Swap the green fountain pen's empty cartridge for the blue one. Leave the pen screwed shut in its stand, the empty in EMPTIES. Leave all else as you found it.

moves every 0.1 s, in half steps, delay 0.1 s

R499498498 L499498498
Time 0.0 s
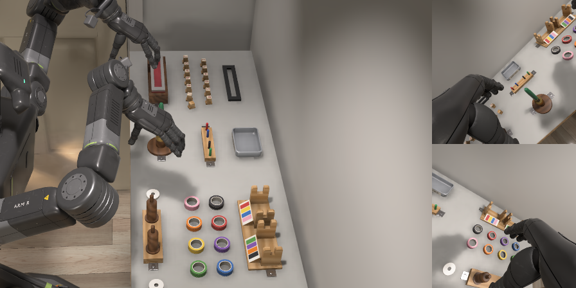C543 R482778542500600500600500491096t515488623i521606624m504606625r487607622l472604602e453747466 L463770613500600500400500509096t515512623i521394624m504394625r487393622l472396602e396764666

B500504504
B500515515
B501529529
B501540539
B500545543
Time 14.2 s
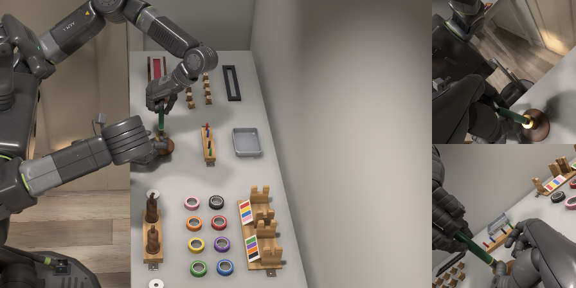C543 R480819595544526586589500455015t517526606i518568608m506544574r490540566l479539560e467757521 L482803603499600500600501491002t515467624i517442625m506456572r490460564l479461558e447741641

L498500499i504527486m500500497r500500497l501499497
L499500497501496498500t504472488m500500497e504514511
L499500497501476498500m500500497r500500497e506530529
L498500499500452500500m500500497r500500497l500500498
L500500500498440499500e493528548
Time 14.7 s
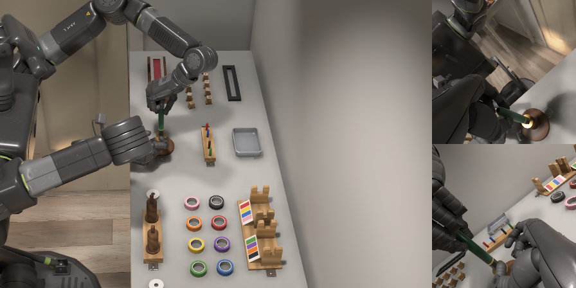C543 R480819595544526586589500454015t517526606i518568608m506544574r490540566l479539560e467757520 L482803602500600501600500502002t515466624i517443625m506456568r491460560l479460555e448745645

L498500499498438499500t505472488m500500497r499499497l500500498e488530554
L498500499500436500500e485532555
L499500497500434500500t509472488i504527487m500500497l500499498e483532554
L499500497500420500500e472540569
L499500497500406500500t512472488m500499498r500499499l500499499e458544580
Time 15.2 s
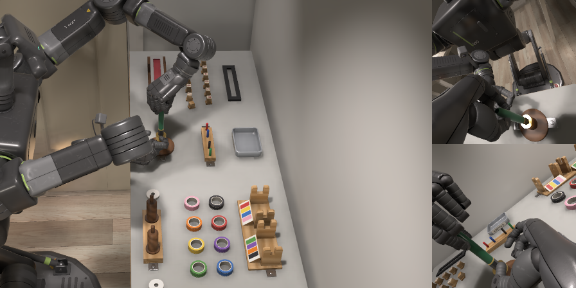C543 R480819595544526586589500455015t517526606i518568608m506544574r490540566l479539560e467757520 L482803603500600500583500556001t509465623i517443625m506456564r490459557l479459552e443753660

L499500497498396499500
L501498498499396497500t516472488i503525488r500498499
L501498498501396498500t519472488i503523488
L503498499500394500500e425482547
L501498498499396497500t521471487
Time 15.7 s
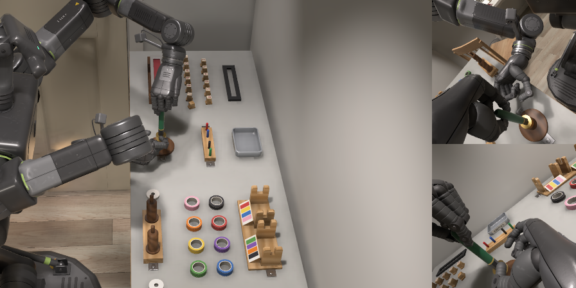C543 R480819595544526586589500455015t517526606i518568608m506544574r490540566l479539560e467757520 L482803602499600501506499600000t506465622i518445624m506455563r490457556l478458551e427755676

L498500499499396497500e429458520
L496500498499404497500
L496500498500410500500e453432482
L497500496500416500500t506471487
L495500496502422501500t500473488e480442466
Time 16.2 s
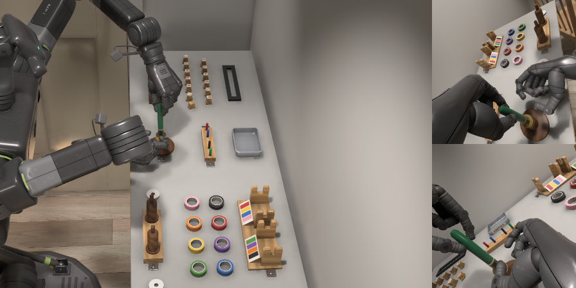C543 R480819595544526586589500455015t517526606i518568608m506544574r490540566l479539560e467757520 L483803603500600500427500569001t525465623i516443625m506455563r490457556l478458551e413740675

L495500497502424501500e500470476
L496502498502418501500t496474489e523488480
L498502499502412501500e543496474
L499502497502406501500e563504465
L499500497502402501500t495473488i505526487e577508454
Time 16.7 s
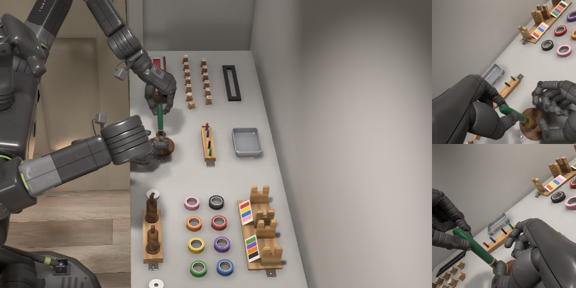C543 R480819595544526586589500455015t517526606i518568608m506544574r490540566l479539560e467757520 L482803603500600500400500502001t525465624i516443625m506455563r490457556l478458551e419737669

L499500497503422499500
L499500497503462499500e532498475
L496500498
L496502500499498502500t496473488
hold
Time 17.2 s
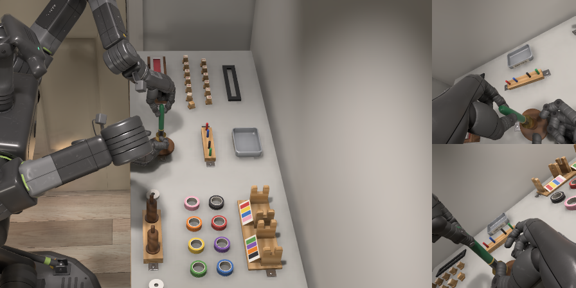C543 R480819595544526586589500455015t517526606i518568608m506544574r490540566l479539560e467757520 L482803603501600500408501460001t523465624i516443625m506455563r490457556l478458551e427737663

L499500497
L499500497502500501500t496475489
Lt497487496i502513495
L496498498t501500500i500499500
Lt500501500
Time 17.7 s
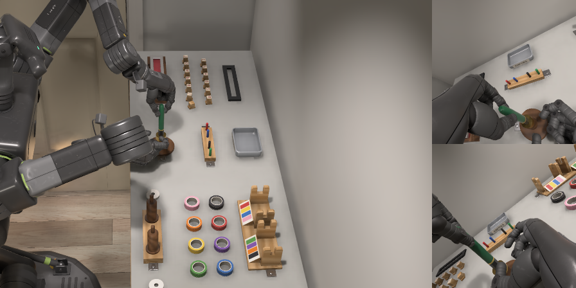C543 R480819595544526586589500455015t517526606i518568608m506544574r490540566l479539560e467757520 L482802603501600500409500460002t522466624i516442625m506455563r490457556l478458551e427737663

Lt500499500
L499498497502528501500t500500499
L499498497502572501500t500501500i500499500
L498498499500600500500t497507500i499493500m500501503r500501502l500501501e457566582
L497498501498604499500t494508500i499491500m500500504r500503504l501503503
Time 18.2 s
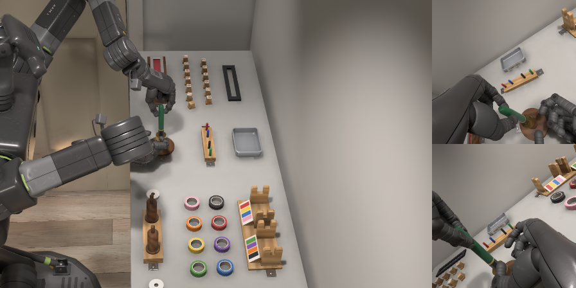C543 R480819595544526586589500455015t517526606i518568608m506544574r490540566l479539560e467757520 L483803602499600500400500491006t523468624i516440625m506455563r490457556l478458551e422745673

L498498499498598499500t493506500m500501508r500502506l501502505
L499498497500594500500t495502500i500498500r500501504l500501503
L499498497500590500500m500499504r500500502l500500502
L499496497500592500500t499499500m500500502r500500502l500500502e520572518
L499498497499596497500m500500502e543588507
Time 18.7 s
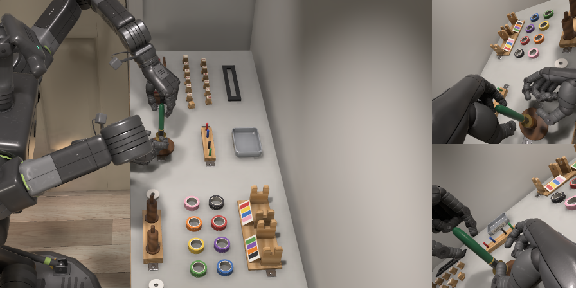C543 R480819595544526586589500455015t517526606i518568608m506544574r490540566l479539560e467757520 L482803602499600500428499569016t516474624i515432625m506456571r490459562l478461556e421761682

L498500499500602500500m500500502r500500502e552578493
L498498499500608500500m500500502r500500502l501500502
L497498496500612500500m500500502r500500502
L499498497500612500500r500500502
L499498497500614500500l500500501e575506434
